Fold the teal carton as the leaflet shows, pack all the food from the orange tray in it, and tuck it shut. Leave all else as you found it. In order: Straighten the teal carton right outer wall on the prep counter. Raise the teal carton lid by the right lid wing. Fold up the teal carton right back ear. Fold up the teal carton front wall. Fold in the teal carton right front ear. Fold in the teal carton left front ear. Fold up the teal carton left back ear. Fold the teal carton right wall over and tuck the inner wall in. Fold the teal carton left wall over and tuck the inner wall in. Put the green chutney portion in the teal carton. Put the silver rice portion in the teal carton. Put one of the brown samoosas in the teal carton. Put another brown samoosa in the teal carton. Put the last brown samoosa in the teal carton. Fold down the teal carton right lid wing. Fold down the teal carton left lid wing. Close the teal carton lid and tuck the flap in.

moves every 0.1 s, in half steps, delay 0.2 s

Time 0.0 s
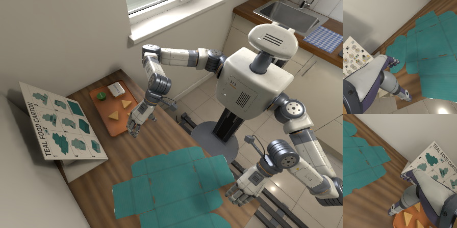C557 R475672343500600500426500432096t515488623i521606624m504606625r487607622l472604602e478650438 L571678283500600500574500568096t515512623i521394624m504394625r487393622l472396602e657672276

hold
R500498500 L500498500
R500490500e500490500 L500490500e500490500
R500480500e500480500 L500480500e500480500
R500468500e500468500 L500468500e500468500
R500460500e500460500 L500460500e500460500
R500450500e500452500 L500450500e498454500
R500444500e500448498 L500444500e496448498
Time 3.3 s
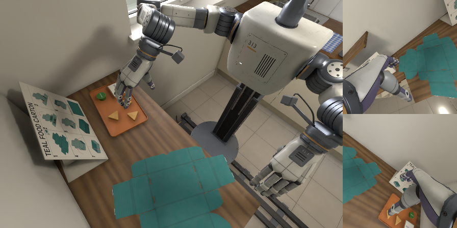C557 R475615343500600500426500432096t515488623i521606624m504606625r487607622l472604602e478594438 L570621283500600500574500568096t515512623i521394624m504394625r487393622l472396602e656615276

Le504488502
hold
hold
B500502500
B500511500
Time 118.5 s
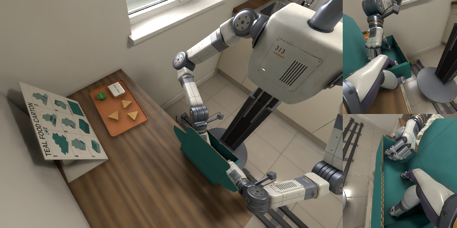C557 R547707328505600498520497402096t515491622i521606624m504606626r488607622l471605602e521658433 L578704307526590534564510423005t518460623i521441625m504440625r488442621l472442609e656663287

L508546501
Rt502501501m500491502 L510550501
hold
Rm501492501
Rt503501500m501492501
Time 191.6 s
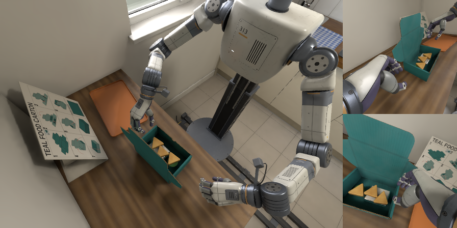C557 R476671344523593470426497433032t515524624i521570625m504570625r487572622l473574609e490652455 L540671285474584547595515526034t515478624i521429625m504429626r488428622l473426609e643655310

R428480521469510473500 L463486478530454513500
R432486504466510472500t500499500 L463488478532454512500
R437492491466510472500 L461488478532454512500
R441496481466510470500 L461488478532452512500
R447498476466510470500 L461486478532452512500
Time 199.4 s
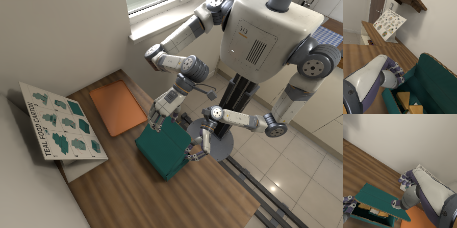C557 R499640327487598484426480436060t515510625i521584625m503584625r488585621l473587609e488636416 L522680314419546462459503591000t515461624i521447625m504448625r488453621l472450609e630679353

R526540497
R526534515
R522532520500500498500e502516514
R518536518504500498500
R512538513504500496500t500498500
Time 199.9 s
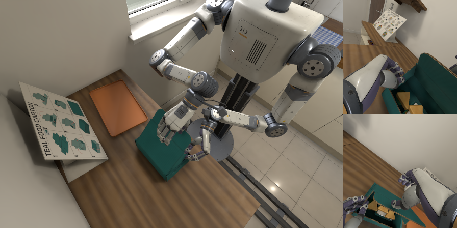C557 R506648320485598486428479433060t515510625i521584625m503584625r488585621l473587609e493639411 L522680314419546462459503591000t515461624i521447625m504448625r488453621l472450609e630679353

R509540509504500496500 Lt502486494m501503498
R507542507504500496500t499496500
R505540505504500498500t499495500
R500530502t499494499
R500516500502500500500
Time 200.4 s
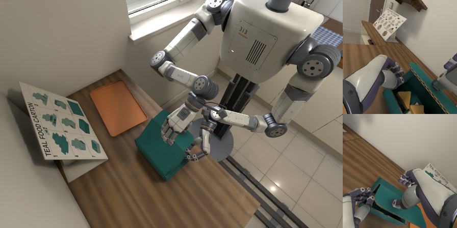C557 R510656324488599488428483433057t515512624i521584625m503584625r488585621l473587609e494643414 L522681314420546462459503591000t514462624i521447624m505448625r488453621l472450609e630679353

R498508500t500495500
hold
Lt503484494m500502499
Lt503487495i499507497
R499508506498502502500 Lt501494499i500503499m500501500
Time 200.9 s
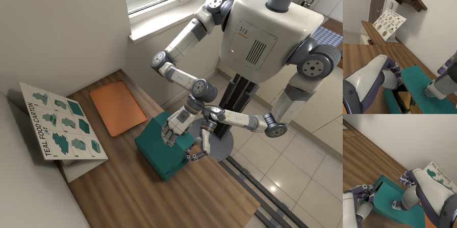C557 R510660324489599490427485433061t515509624i521584625m503584625r488585621l473587609e494644414 L522680314419546462459503591000t514462624i521448624m505449625r488453621l472450609e630679353

R497512512498504502500 L502496500t500501500i500499500m500499500r500499500l500499500
R494514517498506502500 L504496502t500503500i500497500m500497500r500497500l500497500
R492514517498506502500t498497500 L506498503t501504500i500495500m500495500r500495500l499495500
R495512513t497499500 L517500508500506500500t501513500i500485501m500487500r499481501l500480500
R501508508498502502500 L534498514500514500500t501525499i500479501m500476500r499469501l500472500
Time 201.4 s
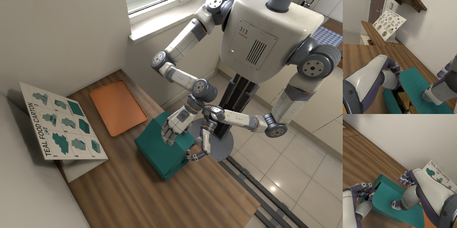C557 R510661326488599489426484435062t516508624i521584625m503584625r488585621l473587609e494645416 L522680314419545462459503591003t514465624i521447624m505447625r488452621l472449609e630679353

R505504505t497501500 L546494517500520500500t501532500i500471502m500465501r500466501l501465498
R507504505498500504500 L550492516500522500500t501532499i500466500m500461500r501462500l499468494
R507510507t498501500 L551494486502530496500t500522499i500474499m500473500r501475500l501481494e589464437
R507518509t499500500 L552500448501540490500t500513498m500486499r500484498l501489494e604436391
R509522507 L553500417500548486500i500493498r500494499e609406362
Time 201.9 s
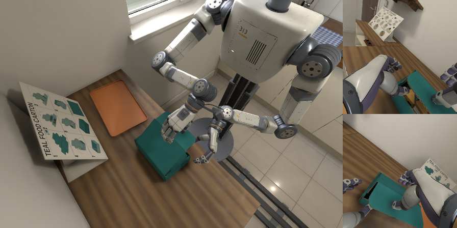C557 R510662328486598488425482436061t514508624i521584625m503584625r488585621l473587609e495647418 L530678317416545472469503595075t515499625i521411627m505408626r487410623l471407608e643678350

R511524505 L550496412502550486500l500497498e601382361
R509522505498500502500 L531472422504546485500e569374367
R509522509t502500500 L507448437504542483500l500499500e530376376
R507524511 L479428458504534483500e492400398
R507522509t503500500 L461420476504526483500e464428420
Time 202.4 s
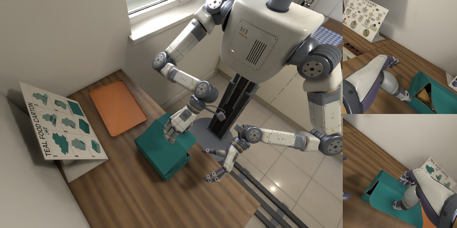C557 R512667330485598488425481436061t512509624i521584625m503584625r488585621l473587609e496649420 L542677302416554505507502600096t515512623i521394624m505394625r487393622l472396602e666655320

R509522507 L450416488502520486500e446452438
R511522507 L451418492502518486500
R509516505 L465440494503512490500
L484472498502506496500
Rt501498500
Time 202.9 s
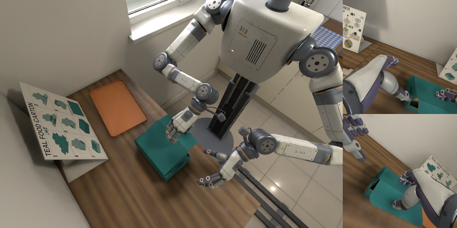C557 R515672332485598487426480436059t515510624i521584625m503584625r488585621l473587609e497652422 L533658296427564524529498596096t515512623i521394624m505394625r487393622l472395602e658638301

Rt501498501
hold
hold
Rt500498500
R500496500498500502500t500502499i500494500m501494500r500494500l500493500 L496502500502502498500
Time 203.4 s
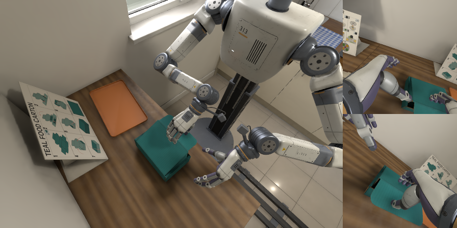C557 R515673332485598487426480436060t516509625i521584625m503584625r488585621l473587609e497652423 L531655296429566526531497595096t515512623i521394624m505394625r487393622l472395602e655636299

R500476500t499509499i500488500m501488500r500488500l500487500 L474510503505518489500
R500452500496500504500t499511499i500488500m500488500r500488500l500488500e488484487 L446518506508536479500
R500438500495500505500t499511500i500488500m500488500r500488500l500488500e488476481 L428522508509548473500
R498436500495500507500t500510500i500489500m500489500r500489500l500495500 L425524511511552473500
R500436502495500507500t500509500i500495500m500495500r500496500l500495500 L427522513511552473500
R505438507493498505500t500509500i500496500m500496500r500496500l500496500 L429522514511550473500
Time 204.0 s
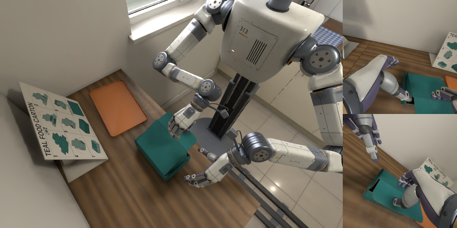C557 R515667332483597485426477437039t515518624i521572625m504572625r488573621l473574609e496649421 L525657297440570538545490589096t515512623i521394624m505394625r487393622l472395602e645634295

R518458532483488496500t501507498i500494498m500497499l500496500 L429522514509550473500
R529484561475476489500t500502500i500498500m500498500e476518583 L425526517511550473500
R539512574474474485500t501509498i500495499m500498499e479530609 L420532521513546472500
R542526570480478486500t500499501i500502501m500500501e491528598 L419538530517540470500
R542536545493490491500t500505499i500497499m500498500 L427548533519526470500
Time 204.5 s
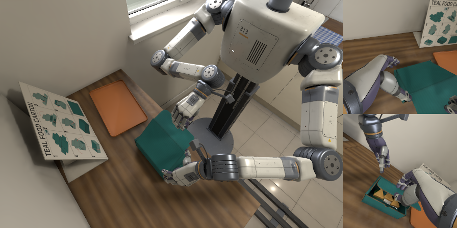C557 R519654337484595473431469435015t515531623i521561625m504562625r488564621l472565609e492648425 L507664301485575565575466557096t515512623i521394624m505394625r487393622l472395602e615631293

R535540520505500495500t499496501i500503500m500500501 L439554531523512471500
R533546504512508501500 L453560528519502476500
R532550500517514504500i500503501m500501500 L472558521514500484500
R530546500517514504500 L490548515505500491500
R518526500 L501528506502498496500
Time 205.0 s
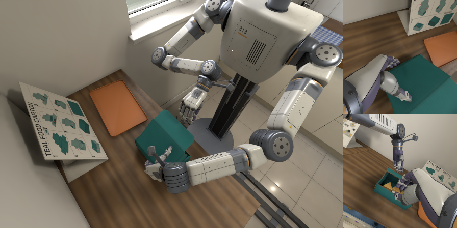C557 R528662347492594467433471431014t515532624i521562625m504562626r488563621l472565609e494655436 L492675310516562577573440533096t515512623i521394624m505394625r487393622l472395602e581627306

hold
L500502498
hold
hold
hold
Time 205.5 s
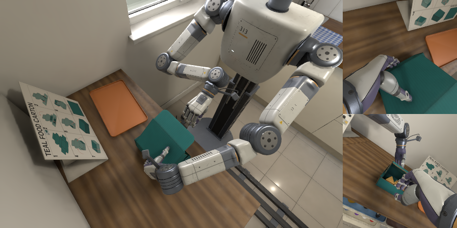C557 R532668347488596475430474434017t515531624i521563625m504562625r488563621l472565609e499658432 L491681312519559579570436531096t515512623i521394624m505394625r487393622l472395602e576627311

hold
hold
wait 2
R493500495504504502500 L500504502
R488498487511508505500 L502510504
R486498482515510506500e505486457 L505514505
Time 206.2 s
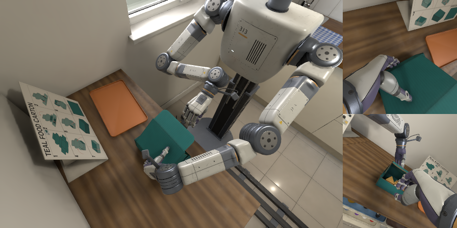C557 R531668347489596475430474434017t515531624i521563625m504562625r488563621l472565609e499658432 L490681312519559579570436531096t515512623i521394624m505394625r487393622l472395602e576627311

R488500481515510506500 L507514505
R493520489
R500542498
R498554502 L500502502t498498501
R492554497m500502501 L500502502
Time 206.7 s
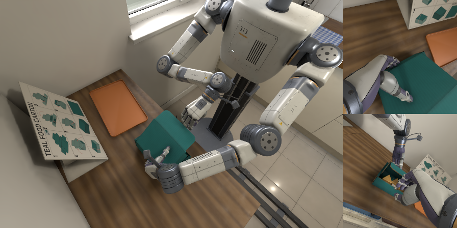C557 R529670344483597485426478436016t515531624i521563625m504561625r488563621l472565609e501656424 L491684313519559579570436531096t517514622i521394624m505394625r487393622l472395602e577629311

R484550488500500500500m500503501 L500502500502502500500t498498500m499500500
R480552482500500502500e496502515 Lt498499500
R473548479496500504500m499507502e493500513 L500504502
R469540475491500509500m499508502e491498511 Lm500502501
R462526470486500514500m499510502 L503504506t496501500m500503501r500503500
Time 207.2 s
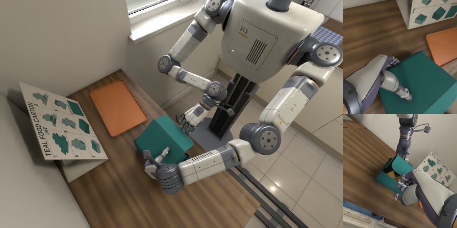C557 R527682343482597485427476436014t515531624i521563625m504557624r488563621l472565609e502659429 L491683313519558579570436531096t516511623i521394624m504392625r487391621l472395602e576628311

R458512465484500518500m500511503 L503504506500500498500
R460502464484500518500m500510503 Lt496501499
R466496470486500516500m500509502 L503504506r501503501
R480496482491500509500 Lt496500500m499504501
hold
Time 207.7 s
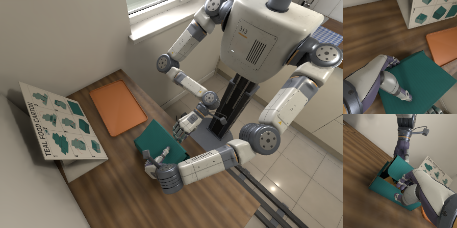C557 R519687336471592475430461440017t515531624i521563625m504563625r488563621l472565609e500659430 L491683313520558579570435531096t516512623i521394624m504392625r487392621l472395602e576628311

Rm500506502 L502504504502500500500r500503502
Rm500505502
Lr500503501
hold
Rm500503501 Lm500504501
Lr500503501
R498506500496500504500 L507506505496500504500
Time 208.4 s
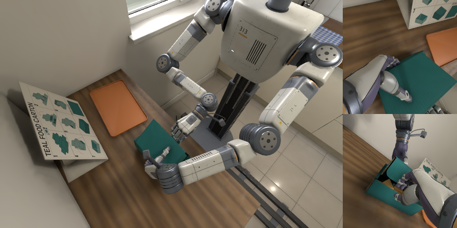C557 R516686334467590471432456441018t515531624i521563625m504564626r488563621l472565609e500658430 L491683313519558579570435531096t515513623i521394624m504393625r487393622l472395602e576629311

R500516502491498509500m500503501 L509508509487500514500
R502516504491498509500m500503501 L513510511482500520500t497498500m500503500
R507508505 L513512511482500522500
R507500507498500502500 L511514509482500522500e560524477
R507498507 L509516507480500522500t497498500m500502500
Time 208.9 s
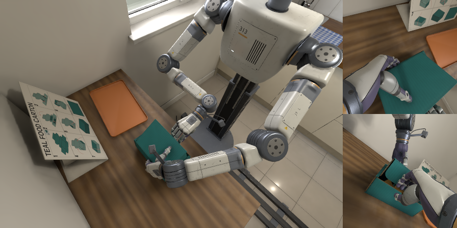C557 R517689334463587467435451443017t515531624i521563625m504563625r488563621l472565609e501659432 L492685314513566574575445536096t515513623i521394624m504395626r487395622l472395602e583633307

R504496516e495498507 L507518505477500527500t497497501m500501500r500500499
R503492526e490496515 L502520502473500531500t497496501r500498499
R500490534m499505501e487496524 L502522500473500529500t497494501m500498500
R500490538 L500518500477500525500r500498500
R499492540m500498499 L500514502484500520500t497493501
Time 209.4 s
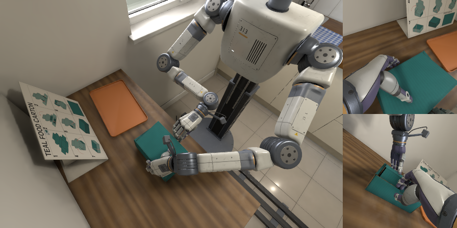C557 R518687338462586467435450443018t515531624i521563625m504565626r488563621l472565609e500660434 L493688315498580561585469544096t515514622i521394624m504396625r487394622l472395602e596638303

R498492538m500497499 L500508502490500515500t498494501m500499500
R500492538 L502508502491500511500
R500492538m500498500 L500508500491500509500
R501494528 L500508500495500507500t499499500
hold
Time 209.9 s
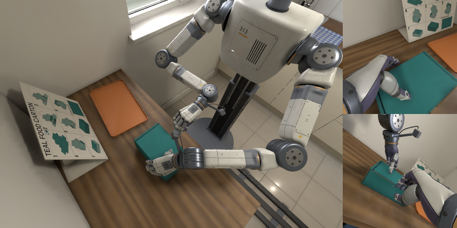C557 R518685348462587467435450443017t515531624i521563625m504563625r488563621l472565609e498659441 L493690315487585551588486546096t514508623i521394624m504394625r487393622l472395602e603642302

hold
hold
Lt499499500
Lt499499500
R496498502t500495500i500505500m500506500r500505500l500505500 L500500500
R486494514502500498500t500483500i500517500m500517500r500515500l500513500e485488512 L498484498
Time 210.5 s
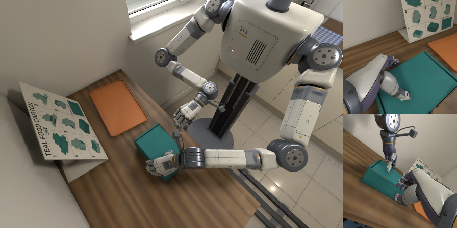C557 R519685351462587467435450443017t515531624i521563625m504562626r488563621l472565609e498659444 L493691315485585550588488546096t515509623i521394624m504394625r487393622l472395602e604642302

R469488526504500496500t500474500i500525500m500524500r500521501l499523500e473478529 L496464496t500499500
R460486535505500493500i500520500m500520500l500518500e466472540 L499448492498498500500t501502500
R456484537507500493500t500489500r500512500l501509499 L511446491t501504500
R458484539507500493500l501502499 L538454481494498499500
R460484537507500493500l500503499 L561468475492498497500
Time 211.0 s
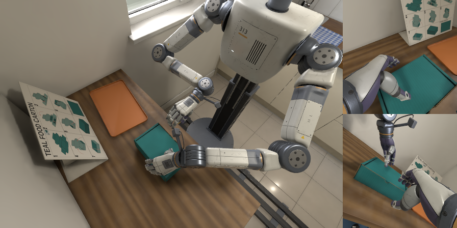C557 R513683356465589469433454442067t515506624i521588626m504587626r488585622l472588609e493656449 L493684314485586549588488547096t515510623i521394624m504394625r487393622l472395602e604640301

R460484537507500493500 L579478471492498497500
R458484537505500493500e474460549 L583480470492496497500
R458484539505500493500e474456549 L583480470491496495500
R458484537505500493500 L579482473491496495500
R458484537507500493500 L579482473491498495500e575470483
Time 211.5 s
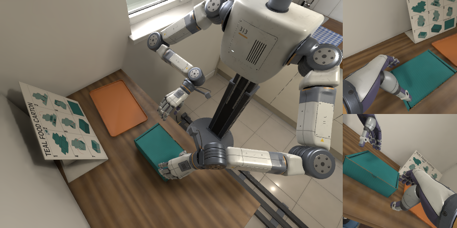C557 R503679365471592474431461439070t515504624i521589626m504589626r488589622l472592608e487648461 L509677307485589543586490550096t515512623i521394624m504394625r487393622l472395602e618636295

R458486537507500493500 L581482470491498495500e575464485
R458484537507500493500 L581480470491498495500
R458484537507500491500 L581482470491496495500
R458484537505500493500 L579482473491496495500
R460486535505502493500 L577482473492498497500
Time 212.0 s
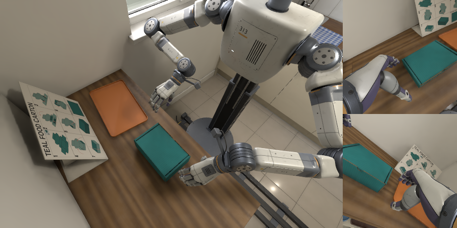C557 R494676374476595479429468437070t515504624i521589626m504589626r488589622l472592608e482636473 L527672300488593536584491553096t515512623i521394624m504394625r487393622l472395602e637629291

R473490525 L552488482494500497500
R489494511502500498500 L523496491498500498500
R498500500 L502500498
hold
hold
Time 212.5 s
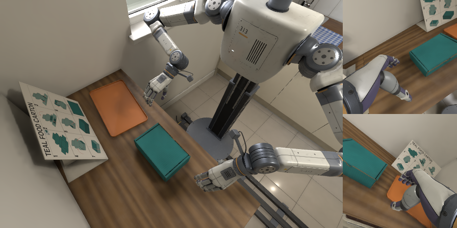C557 R487673381480596482427474436070t515504624i521589626m504589626r488589622l472592608e481628483 L542669295489595530583492555096t515512623i521394624m504394625r487393622l472395602e651623291

hold
hold
L502498500
hold
hold
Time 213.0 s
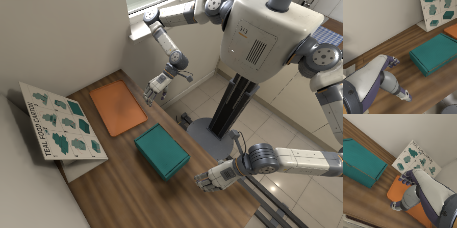C557 R486673381480596482427474436070t515504624i521589626m504589626r488589622l472592608e481628483 L542669295489595530583492555096t515512623i521394624m504394625r487393622l472395602e651623291

hold
hold
hold
hold
hold
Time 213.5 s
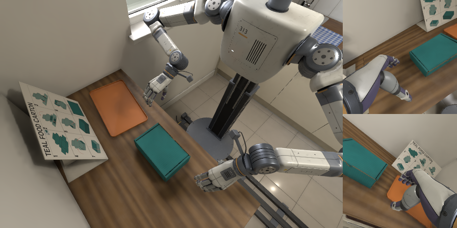C557 R486673381481597483427474436070t515504624i521589626m504589626r488589622l472592608e481628483 L542669294489595530583492555096t515512623i521394624m504394625r487393622l472395602e651623291

hold
hold
hold
hold
hold
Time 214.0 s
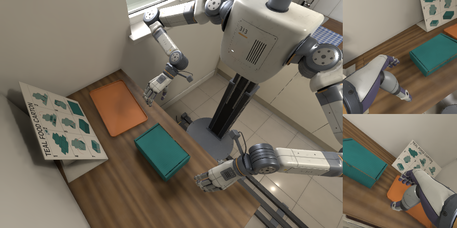C557 R486673381481597483427474436070t515504624i521589626m504589626r488589622l472592608e481628483 L542669294489595530583492555096t515512623i521394624m504394625r487393622l472395602e651623291

done
